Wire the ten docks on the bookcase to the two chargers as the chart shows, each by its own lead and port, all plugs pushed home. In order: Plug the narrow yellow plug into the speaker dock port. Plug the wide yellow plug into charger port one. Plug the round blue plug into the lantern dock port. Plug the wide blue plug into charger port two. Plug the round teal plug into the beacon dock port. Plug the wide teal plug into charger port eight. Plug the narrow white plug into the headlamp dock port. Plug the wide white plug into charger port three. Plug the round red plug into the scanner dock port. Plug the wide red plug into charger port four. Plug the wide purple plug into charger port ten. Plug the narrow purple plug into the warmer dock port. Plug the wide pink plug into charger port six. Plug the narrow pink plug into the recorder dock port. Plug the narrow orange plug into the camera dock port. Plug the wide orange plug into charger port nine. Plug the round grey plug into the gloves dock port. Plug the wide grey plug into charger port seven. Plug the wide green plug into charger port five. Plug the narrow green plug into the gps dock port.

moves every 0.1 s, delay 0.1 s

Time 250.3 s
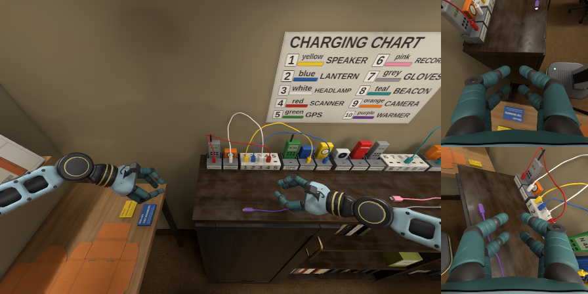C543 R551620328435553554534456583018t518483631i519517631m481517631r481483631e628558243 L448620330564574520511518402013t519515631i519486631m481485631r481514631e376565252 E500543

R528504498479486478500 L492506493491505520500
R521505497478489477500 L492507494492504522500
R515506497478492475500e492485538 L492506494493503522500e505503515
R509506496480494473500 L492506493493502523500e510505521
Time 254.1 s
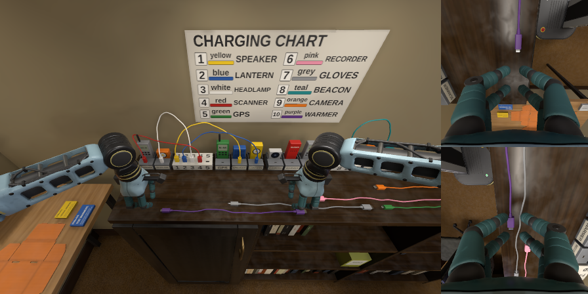C543 R562626324500600500499500600018t518483631i519517631m481517631r481483631e613545274 L439626323500600501500501400013t519515631i519486631m481485631r481514631e384568270 E500543

B500479500
B500490500
hold
hold
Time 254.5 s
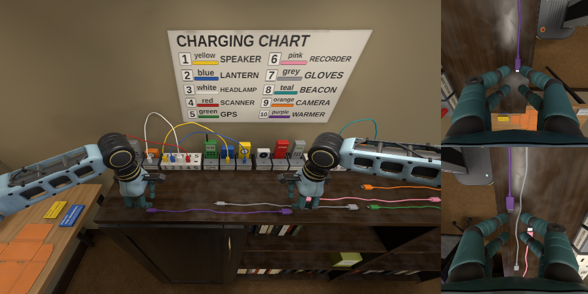C543 R562626324500600500499500600018t518483631i519517631m481517631r481483631e613545274 L439626323500600501500501400013t519515631i519486631m481485631r481514631e383568269 E500543

R489504497t500498500i500502500m500503500r500497500 L505506498t500503500i500497500m500497500r500503500 B500500500
R482511495 L517512496
R474519494500501500500i500502500 L527520494
R470523494m500501500 L528525494
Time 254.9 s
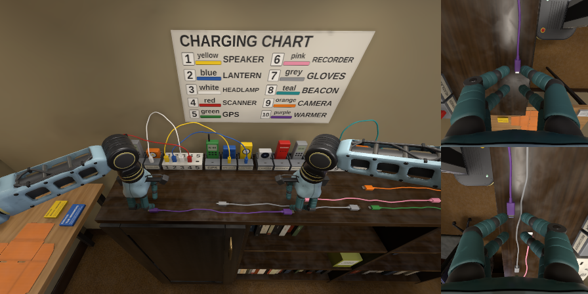C543 R560628323501600500499500600021t518481631i519518631m481519631r481482631e614546276 L442629323500600501500501400017t519517631i519484631m481484631r481516631e387569271 E500543

R475523495 L519524495
R485520496 L508520497500500500500
R494514497 L502514498
R499510498 L501509498
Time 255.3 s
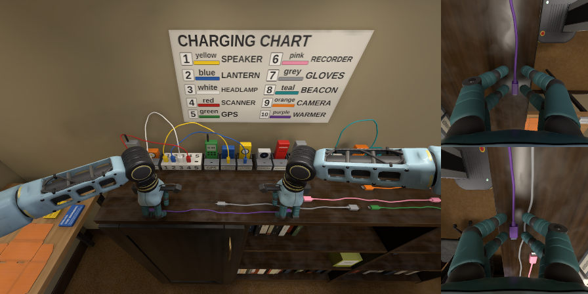C543 R551636321501600500500500600022t518481631i519519631m481520631r481480631e607549282 L449637322500600500500500400019t519518631i519483631m481483631r481517631e390574274 E500543

hold
L500502499
R501502499
L500502500
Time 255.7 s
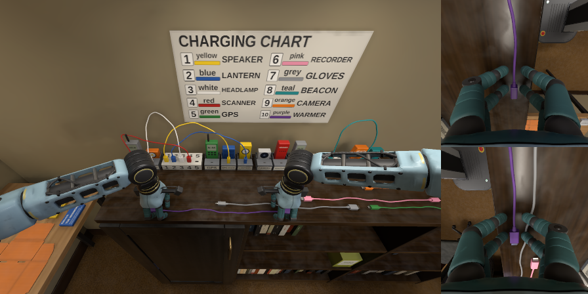C543 R550638322501600500500500600022t518481631i519519631m481519631r481480631e607550283 L449639322500600500500500400018t519517631i519483631m481483631r481517631e391575275 E500543

Lr500502500
Rt500505500i500494500m500496501r500505500 Lt500496500i500504500m500504500r500496500
hold
Rt500505500i500494500m500496500r500505500 L500502500500500500500m500504500
Rt500505500i500494500m500499500r500506500 L500502500t500495500i500504500m500505500r500496500
Rt500505500i500494500r500506500 Li500504500r500496500
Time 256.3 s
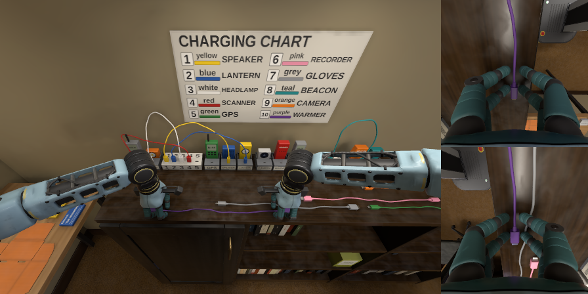C543 R550638322501600501500499600013t518485631i519514631m481519632r481485631e607550284 L449639322500600500499500400012t519514631i519486631m481485631r481514631e391575275 E500543

Rt500505500i500494500r500506500 Lt500496500i500504500m500505500
Rt500505500i500494500r500500499 Lt500495500i500504500m500499500r500501500
Rt500505500i500494500 Li500504500
Rt500505500i500494499m500499500r500499499 Lt500495501i500504501r500501500
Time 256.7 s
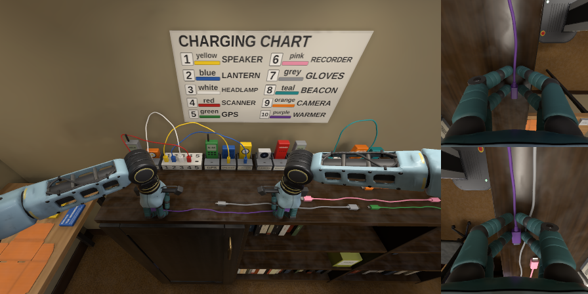C543 R550638322501600501500499600001t518491631i519508632m481519631r481488632e607550284 L449639322499600500500500400003t519509631i519490631m481486631r481513631e391575275 E500543

Rt500505500i500493499 Lt500495500i500504500
Rt500506499 Lt500495500i500505500
Rt500507497i500489495m500492498r500508497 Lt500493499i500507499
Rt500518490i500473483m500474489r500524488
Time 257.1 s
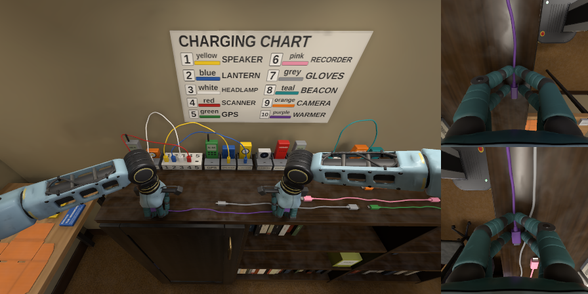C543 R550638322501600501500499600000t518494632i519507633m481519631r481487631e607550284 L449639322500600500499500400000t519506632i519492632m481485631r481514631e391575275 E500543

Rt500527482i500461469m500461477r500536476 Li500508499
Rt500529480i500458465m500459473r500539472 Lt500486493i500520490m500517493r500483493
Lt500476485i500534477m500532482r500468482
Lt500469477i500542464m500540471r500460471
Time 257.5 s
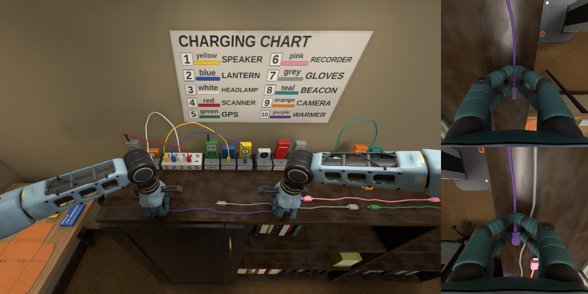C543 R550639322501600500500500600000t518496631i519505632m481516631r481489630e607550284 L449639322500600500499500400000t519505633i519493633m481487631r481513631e390575275 E500543

Ri500459465 Lt500470479m500539472
Li500541466m500538472
Lr500462472
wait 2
R500493499 L501494498
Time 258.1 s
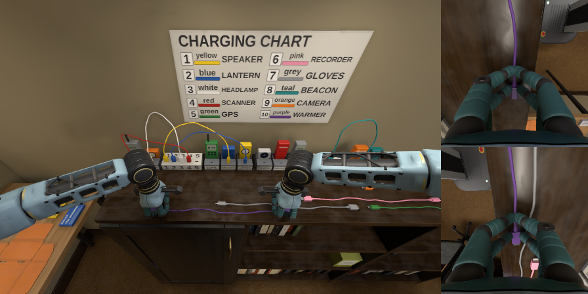C543 R550639322501600500500500600000t518496631i519505632m481516631r481490630e607550283 L449639322500600501500501400000t519504631i519494632m481489630r481511630e390575274 E500543

R499483499500501501500e502491497 L502484498500501499500
R500473500500504508500e513491486 L500470501501501491500
R502469500500507516500e522495475 L498464501502502482500
R504472501500510524500 L497467502505502474500
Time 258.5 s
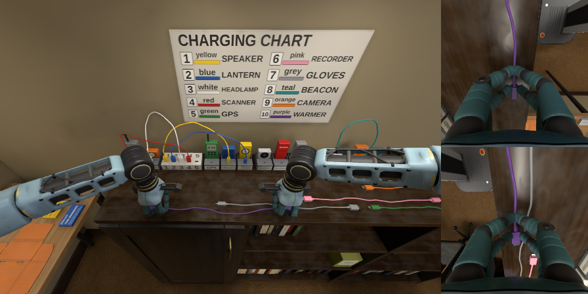C543 R550634321498600500502500600000t518496631i519505632m481516631r481490630e609547280 L450634322504600501499501400000t519504631i519494632m481489630r481511630e389573273 E500543

R505479502501511527500 L497474503507502470500
R502485502503511529500 L497479505510500469500
R499488503504511530500 L498482506513498470500
R500488503506512529500 L499485507517495471500
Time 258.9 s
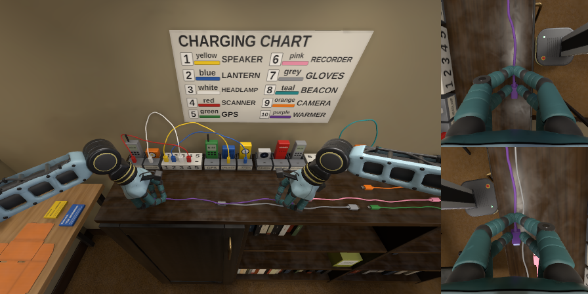C543 R550625323466594504515501599000t518496631i519505632m481516631r481490630e619550268 L450624324537592508498509400000t519504631i519494632m481489630r481511630e380568261 E500543

R502488504508514528500 L500487507519493473500
R504488503510517526500 L503489507520489475500
R505490503511519524500 L506491507521485477500
R505491504512521522500 L508494507520482479500
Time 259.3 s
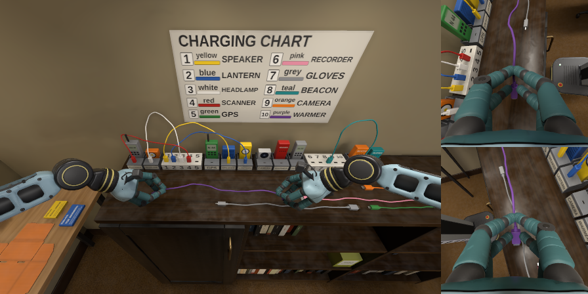C543 R550620325438576520531501595000t518496631i519505632m481516631r481490630e625555254 L451618327564571530513529405000t519504631i519494632m481489630r481511630e375563248 E500543

R504493505513523519500 L512497507519480480500
R504494506512525516500 L516499507518478480500
R504495507512526514500 L519499507516477479500
R504497507511527513500 L522500507514477479500e507525516
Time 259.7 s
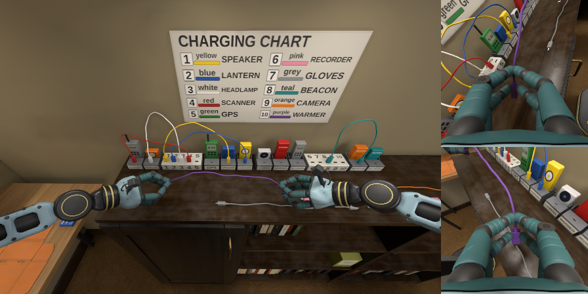C543 R551617328431554549557498582000t518496631i519505632m481516631r481490630e627557242 L456616331568543560543543421000t519504631i519494632m481489630r481511630e374563244 E500543

R503498507511528511500 L524501507511476479500
R503499508512529510500 L526500507510476478500
R503499509512529508500 L527501506508475478500
R503500509513528507500e494509533 L529501505506474478500
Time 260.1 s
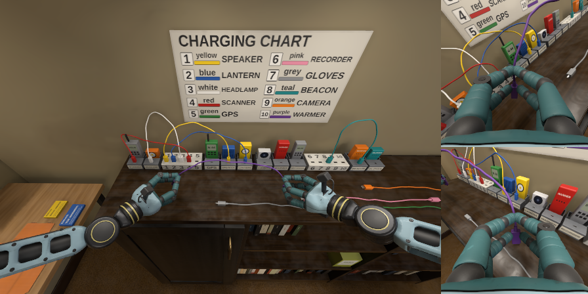C543 R553615332447536577582498557000t518496631i519505632m481516631r481490630e628558241 L464615335555515583574538444000t519504631i519494632m481489630r481511630e378574250 E500543

R502500510514528506500e490514542 L530500504503473479500e542560519
R502499510516528505500e485521547 L531500504500472480500
R501500509517527504500 L530499504498472481500
R500500507515523504500 L527499503497476484500
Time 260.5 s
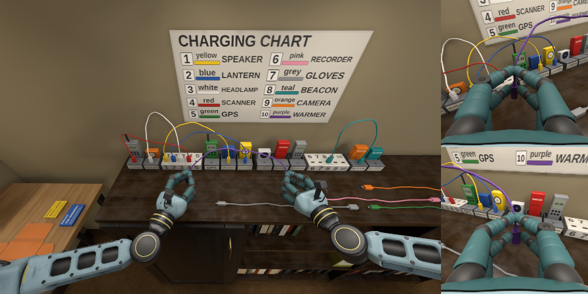C543 R555615337476518595597498525000t518496631i519505632m481516631r481490630e625563253 L474615337527499596595517474000t519503631i519494632m481489630r481511630e391594258 E500543

R499500505513518503500 L521499502497481488500
R498499503 L513499500498488493500
R497499500504505501500
hold
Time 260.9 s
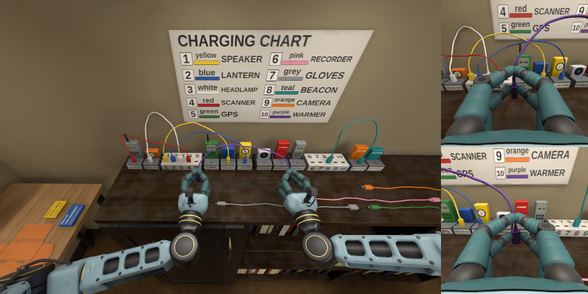C543 R556615339498502600600500502000t518496631i519505632m481516631r481490630e617571265 L482615339502500600600501498000t519503631i519494632m481489630r481511630e408607261 E500543

hold
hold
hold
hold
